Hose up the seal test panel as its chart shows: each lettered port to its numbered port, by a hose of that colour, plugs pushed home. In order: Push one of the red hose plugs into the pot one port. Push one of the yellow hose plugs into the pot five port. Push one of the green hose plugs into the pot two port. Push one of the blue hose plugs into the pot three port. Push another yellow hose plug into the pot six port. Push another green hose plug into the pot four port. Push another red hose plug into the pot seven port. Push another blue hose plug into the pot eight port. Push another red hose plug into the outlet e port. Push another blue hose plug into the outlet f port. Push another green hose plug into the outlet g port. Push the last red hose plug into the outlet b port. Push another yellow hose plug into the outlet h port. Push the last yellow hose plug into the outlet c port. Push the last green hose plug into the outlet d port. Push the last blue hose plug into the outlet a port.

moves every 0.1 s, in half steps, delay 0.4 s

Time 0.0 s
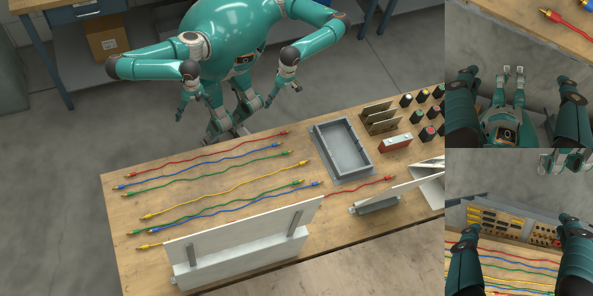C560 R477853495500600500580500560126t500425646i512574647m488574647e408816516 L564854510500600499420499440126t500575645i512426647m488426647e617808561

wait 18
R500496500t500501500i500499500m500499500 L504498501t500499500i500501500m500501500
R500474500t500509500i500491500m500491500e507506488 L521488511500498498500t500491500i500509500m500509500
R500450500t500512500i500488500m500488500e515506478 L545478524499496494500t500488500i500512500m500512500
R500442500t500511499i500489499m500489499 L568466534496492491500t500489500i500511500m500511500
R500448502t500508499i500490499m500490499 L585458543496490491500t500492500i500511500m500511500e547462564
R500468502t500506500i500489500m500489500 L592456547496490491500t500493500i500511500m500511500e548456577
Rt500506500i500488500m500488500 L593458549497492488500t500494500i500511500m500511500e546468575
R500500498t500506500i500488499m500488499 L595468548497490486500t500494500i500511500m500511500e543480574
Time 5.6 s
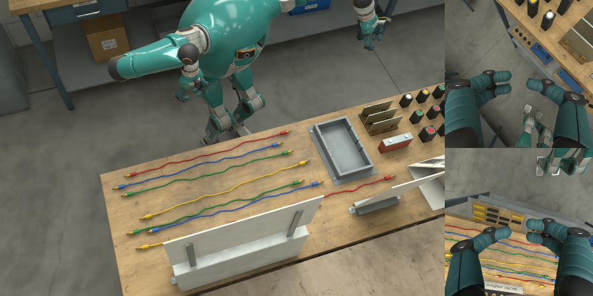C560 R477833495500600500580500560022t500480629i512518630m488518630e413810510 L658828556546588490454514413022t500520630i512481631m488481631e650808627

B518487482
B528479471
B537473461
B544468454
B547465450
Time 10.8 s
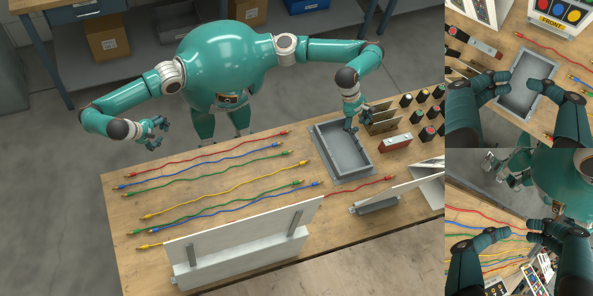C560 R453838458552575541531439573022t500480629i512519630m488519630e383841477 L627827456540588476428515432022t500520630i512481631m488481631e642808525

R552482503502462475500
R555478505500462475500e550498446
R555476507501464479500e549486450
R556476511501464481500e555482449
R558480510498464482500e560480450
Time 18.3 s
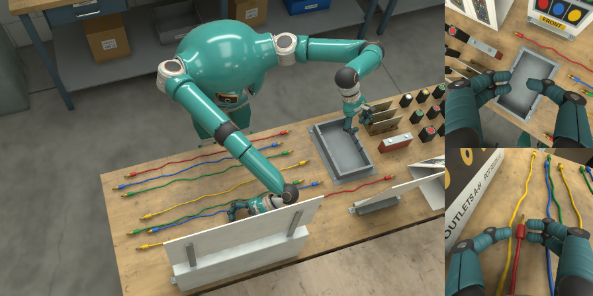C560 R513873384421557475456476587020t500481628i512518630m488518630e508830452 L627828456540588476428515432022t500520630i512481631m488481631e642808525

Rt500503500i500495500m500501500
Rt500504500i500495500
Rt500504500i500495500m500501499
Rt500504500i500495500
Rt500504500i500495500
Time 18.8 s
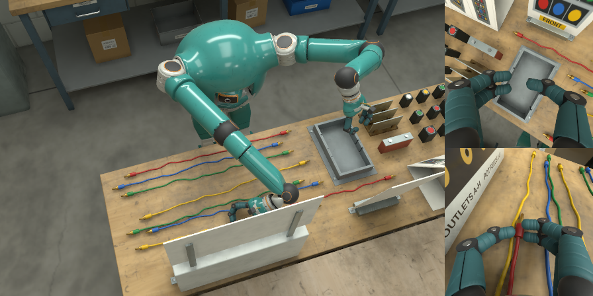C560 R513872384421557476456476586009t500486630i512511630m488513631e508829451 L627828456540588476428515432022t500520630i512481631m488481631e642808525

Rt500499499i500495500
Rt500500499i500498500m500499499
Rt500507496i500496497m500493497
R500496500t500514491i500492493m500488494
R498488500t500518487i500488491m500483491
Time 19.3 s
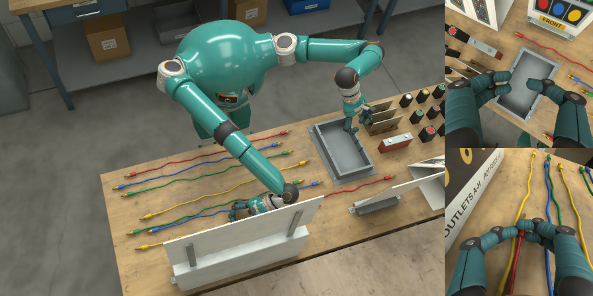C560 R513873384421557476456476586003t500490630i512504631m488516631e508828451 L627828456540588476428515432022t500520630i512481631m488481631e642808525

R491472498
R480460493t500517487
R449468486t500514490i500493495m500483491e440432466
R417486480t500511493i500496497m500486493e413426458
R399494474t500508495i500499499m500489495
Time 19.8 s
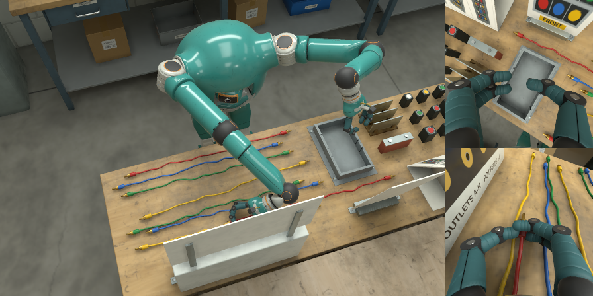C560 R513871384421557476456475586000t500492629i512499628m488517632e507827451 L627828456540588476428515432022t500520630i512481631m488481631e642808525

R394496473
R392496473
R392496473i500497498m500489495
R392496473e411482481
R392496472e410490486
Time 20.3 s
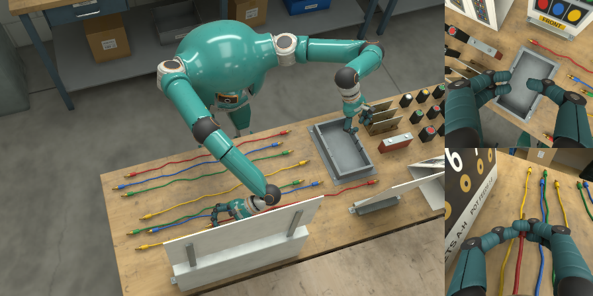C560 R494865379421557475456476586000t500492629i512499628m488517632e491810443 L627828456540588476428514433022t500520630i512481631m488481631e642808525

R392496472e411496489
R392496472e418498494
R394494473e419502498
R395500475e420510502
R405488474500496500500
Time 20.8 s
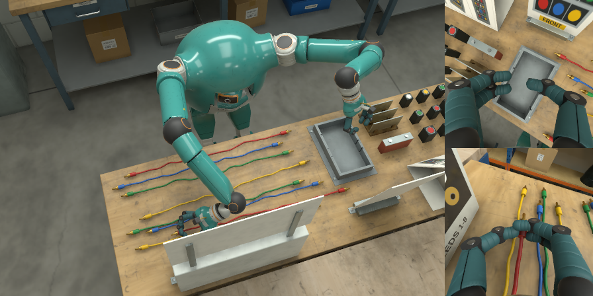C560 R465865372421557476456475586000t500492629i512499628m488517632e468803438 L627828456540588476428515433022t500520630i512481631m488481631e642808525

R421484481500490500500e431492513
R452478489500478500500e430486518
R479478497502468500500e430478526
R498476500501462498500
R505472503501462498500
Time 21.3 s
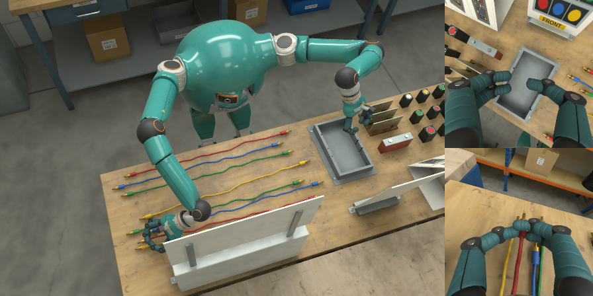C560 R438863365422557474454475585000t500492629i512499628m488517632e447803437 L627828456540588476428515433022t500520630i512481631m488481631e642808525

R512472505501462498500
R516474506504464499500
R520476507504464499500
R522478507503462497500
R525480508501462498500e448504530
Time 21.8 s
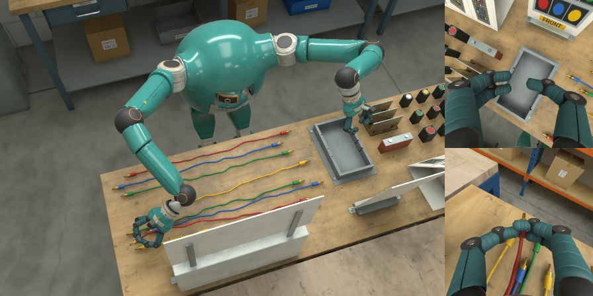C560 R435856364434558453430475567000t500492629i512499628m488517632e429798444 L627828456540588476428514432022t500520630i512481631m488481631e642808525

R527480510501462498500
R530484511501464498500
R534482512501462498500
R538486513504462499500
R545488514504464499500
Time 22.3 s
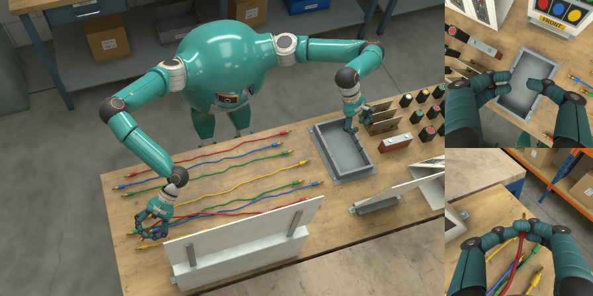C560 R441850366455560434411475539000t500492629i512499628m488517632e416795452 L627828456540588476428514432022t500520630i512481631m488481631e642808525

R562492517501468498500
R583494520501474498500
R597498525502478500500e534482481
R604504527502482500500e548478476
R606506527501484498500e553480472
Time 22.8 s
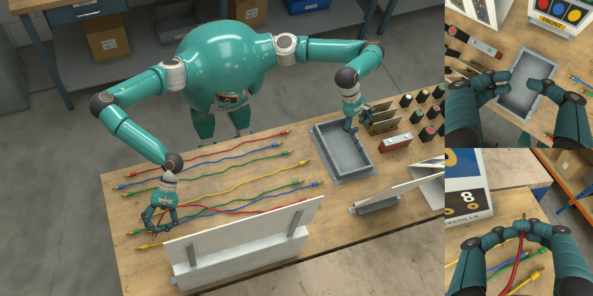C560 R452846369480562424403476506000t500492629i512499628m488517632e407796458 L627828456540588476428515432022t500520630i512481631m488481631e642808525

R606508527501482498500e557486471
R608506527501482498500e559486473
R606508527502482500500e564490474
R606506527502482500500e568490475
R606506527502484500500e568492477
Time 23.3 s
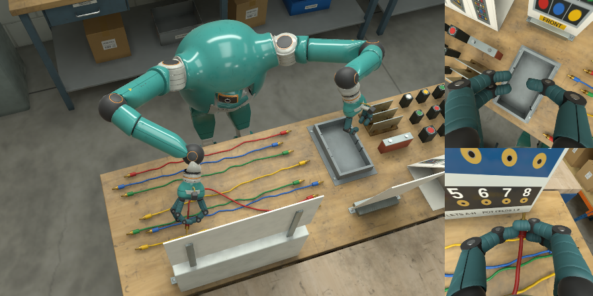C560 R479846376495563423403477488000t500492629i512499628m488517632e416792453 L627827456540588476428515432022t500520630i512481631m488481631e642808525

R606506527501484498500e571494480
R606508527500482498500e572498482
R604506527500482498500e573498486
R603506526501482498500
R598512521502484500500
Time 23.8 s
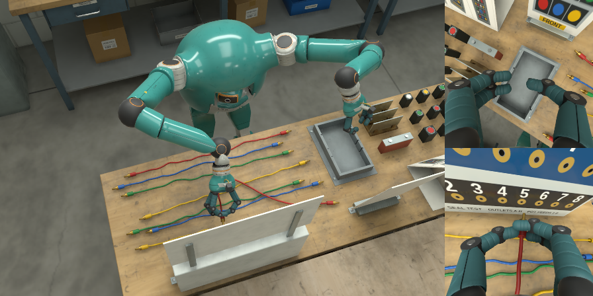C560 R509848383507564424407478472000t500492629i512499628m488517632e433789447 L627827456540588476428515432022t500520630i512481631m488481631e642808525

R588512515500486500500
R573520504500490500500
R560524493
R548530484e552520495
R537526482
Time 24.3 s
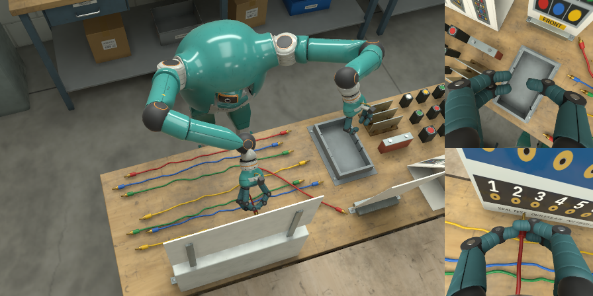C560 R536851389519565426412479458000t500492629i512499628m488517632e453789443 L627828456540588476428515432022t500520630i512481631m488481631e642808525

R522516490
hold
hold
hold
hold
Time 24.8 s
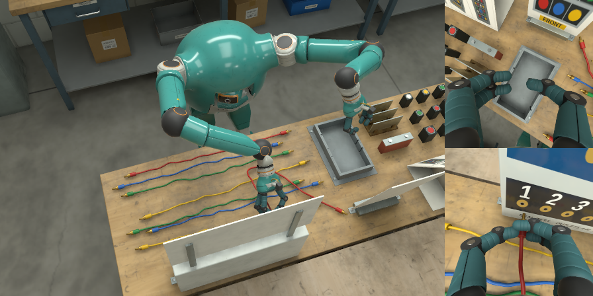C560 R550857387522565427413479455000t500492629i512499628m488517632e467794441 L627828456540588476428515432022t500520630i512481631m488481631e642808525

R504500491491502496500
R508502483484502494500
R510502483486502495500
R506500484491502498500
R504500484
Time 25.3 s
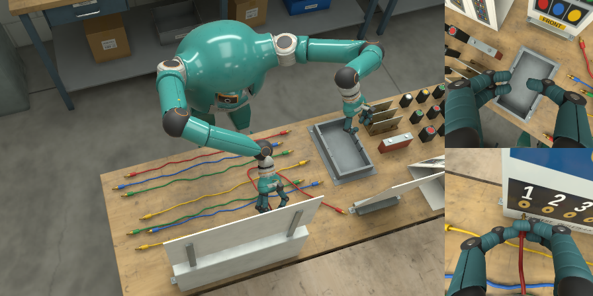C560 R550857386522564426413479456000t500492629i512499628m488517632e468795441 L627828456540588476428515432022t500520630i512481631m488481631e642808525

R505500486
R504500491
Rt500510493i500496498
R501500496t500512492i500495497m500487495
Rt500513490i500494496m500486494
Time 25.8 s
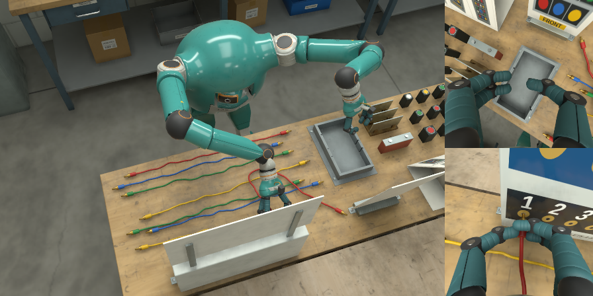C560 R552857382522557421412478459000t500492629i512499628m488517632e470797440 L627828456540588476428515432022t500520630i512481631m488481631e642808525

Rt500515489i500493495m500484493
Rt500516487i500491494m500483492
R502500493t500517486i500490493m500481491
R503500489i500491493
R502500485t500518486i500491493m500480490
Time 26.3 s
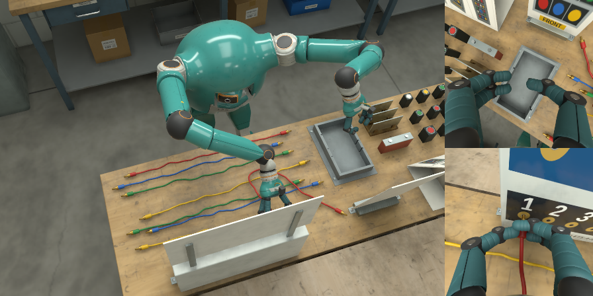C560 R552857382522557421412478459000t500492629i512499628m488517632e471798440 L627827456540588476428515432022t500520630i512481631m488481631e642808525

R502500483
R501500487
R500500485
hold
hold
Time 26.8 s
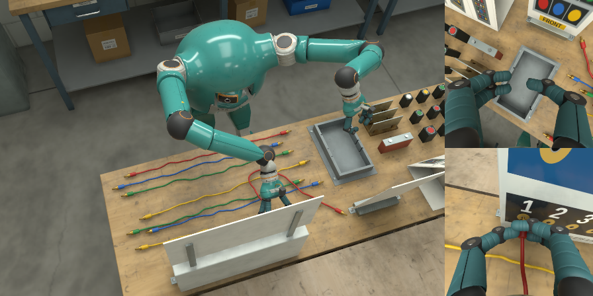C560 R553857380522557421412478459000t500493629i512497628m488518632e471798440 L627827457540588476428515432022t500520630i512481631m488481631e642808525

R500500492t500513491i500494496m500485494
R500500498t500504498i500498499m500495499
R500500500t500499500i500501500m500501500
R498500500t500498500i500502500m500502500
R496500507501496506500t500497499i500503499m500504500
R493502514502492510500t500495500i500505500m500505500
R492502517503490512500t500492501i500516501m500505499
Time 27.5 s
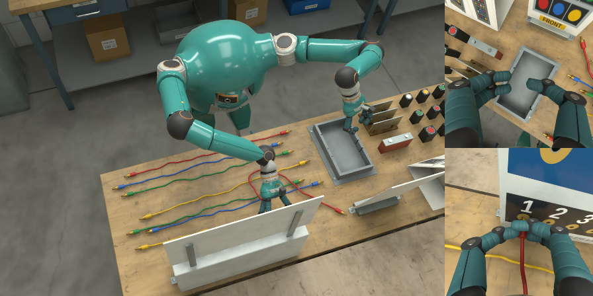C560 R553857380522557421412478459000t500492629i512497628m488518632e471798440 L627828456540588476428515432022t500520630i512481631m488481631e642808525

R493502514500490510500t500493501i500515502m500501499
R496500509501494506500i500512502m500497499
Rt500498500m500494499
Ri500503501
hold
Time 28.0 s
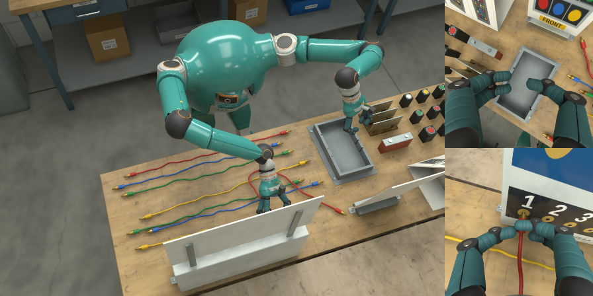C560 R551858383523559423415473455010t500486629i512504628m488523632e470797440 L627828456540588476428515432022t500520630i512481631m488481631e642808525

Rt500505500i500496501m500496500
Ri500495500m500495500
Ri500495500m500495500
Rt500503500i500496500m500495500
Rt500501499i500498499m500498499
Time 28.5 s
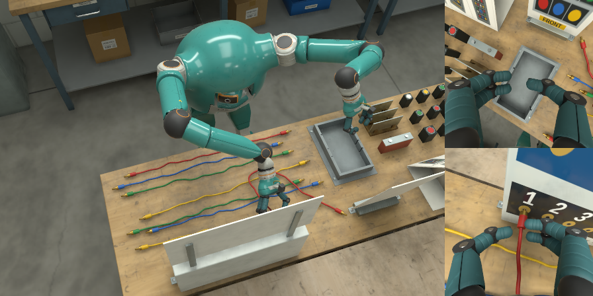C560 R551858384523560423417471452018t500482630i512516630m488518631e469796440 L627828456540588476428515432022t500520630i512481631m488481631e642808525

Rt500507495i500493496m500494496
Rt500501499i500498499m500498499
Rt500505497i500495498m500494497
R502500500t500499501i500501501m500499500
Rt500498502i500503502m500500501
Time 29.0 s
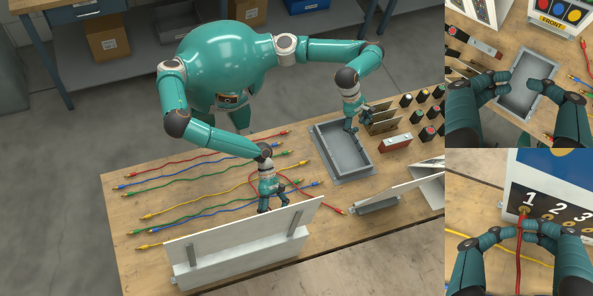C560 R551858384523560423417471452007t500488629i512511631m488512631e469796440 L627828456540588476428515432022t500520630i512481631m488481631e642808525

Rt500497503m500501502
Rm500501502
R501498496
R501500489m500501501
R502500485
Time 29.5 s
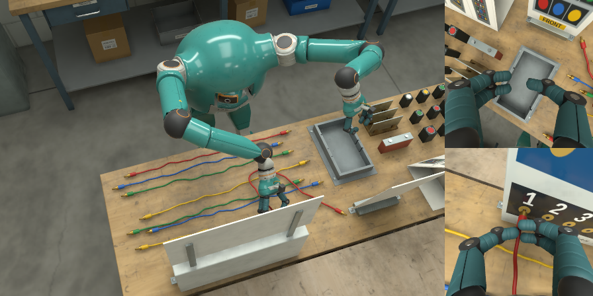C560 R551858384523560423417471452001t500491628i512508629m488509629e469796440 L627828456540588476428515432022t500520630i512481631m488481631e642808525

R502500485
R501498479498500500500
R502498475m500500501
R504500474t500502499m500501502
R504500474t500503499m500502504e508502500
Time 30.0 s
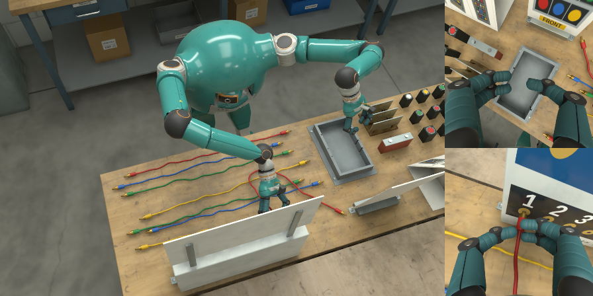C560 R551858383523560424417471452004t500488629i512510631m488510630e469797440 L627828456540588476428515432022t500520630i512481631m488481631e642808525

R504500474t500503499i500499500m500504505e508502500
R505502478t500505498i500497499m500502503e506502500
Rt500507496i500495498m500500502
Rt500508495i500495497m500499502
hold
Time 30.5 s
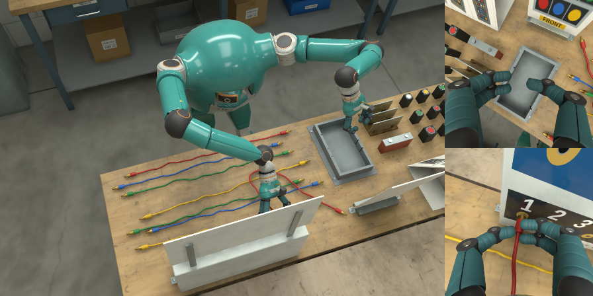C560 R551857380523560423417471452005t500486630i512510631m488508627e470797440 L627827457540588476428514432022t500520630i512481631m488481631e642808525

R502500483t500507496i500499499
R501500489t500504497i500503500m500501503
R499500496t500499499i500508502m500505504
R500500498t500495500i500511503m500508505
R500500500t500494501i500510502m500509505
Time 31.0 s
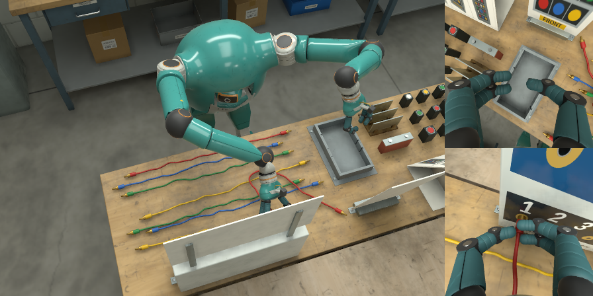C560 R552857380523560424417471452002t500487629i512505628m488508625e470797440 L627827457540588476428514432022t500520630i512481631m488481631e642808525

Ri500506501m500510505
R498498500t500498500m500509505
R492494517
R484484535500502500500m500500501
R475470541500512500500m500498499
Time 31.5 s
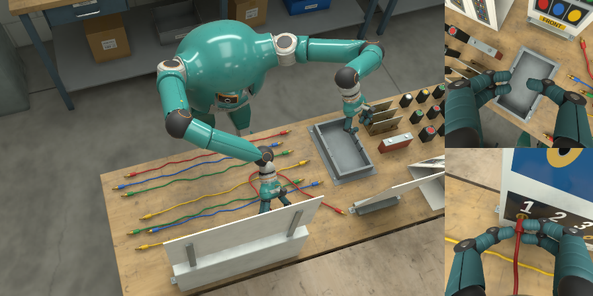C560 R552857380523560423417471452012t500483629i512514630m488511627e470796440 L627827456540588476428515432022t500520630i512481631m488481631e643808525

R466464537500524500500
R450464529498534500500
R432472515498538500500
R412484495500536500500e473480507
R398498480500534500500e459488502
